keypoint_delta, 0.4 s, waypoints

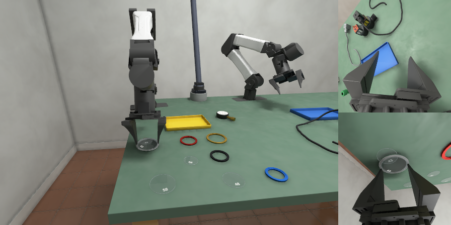R -70 257 444, 2 94 -34, 100 0 7, 62. L 528 163 717, 6 74 -67, -71 50 50, 75. Camera 276, 0 35 94, 100 1 0

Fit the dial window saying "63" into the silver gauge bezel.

R500500498505500500496500499 L500500500
